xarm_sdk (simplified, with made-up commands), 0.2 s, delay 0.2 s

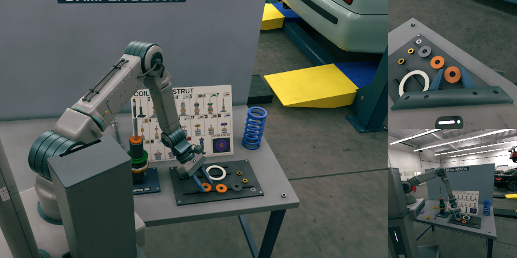R 38 -489 45, -67 -23 -71, -32 95 0, 40. Base. Camera -647 177 1053, 60 -51 -62, -61 -79 6
arm.set_servo_cartesian([38.0, -489.1, 44.5, 180.0, -45.1, -161.2])
arm.set_gripper_position(306)
base.move(0.0, 0.0, 0.0)

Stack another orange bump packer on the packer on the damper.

arm.set_servo_cartesian([62.0, -476.6, 134.7, 180.0, -45.1, -161.3])
arm.set_gripper_position(269)
